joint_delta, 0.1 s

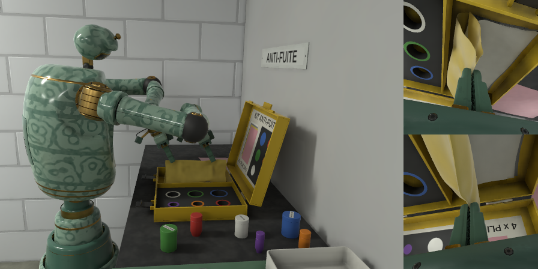R joints 83 38 -84 112 91 -116 129, 517 -184 948, 40 -19 -90, 33 94 -5, 2. L joints 103 -9 -106 108 90 -91 132, 360 -129 948, 40 -17 -90, 32 95 -3, 2. Torso joints 323. Base. Camera -69 -1255 1328, 44 87 -22, 90 -44 2

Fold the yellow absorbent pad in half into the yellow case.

R495465485470492489510499 L476540491526451526489498 B500500500
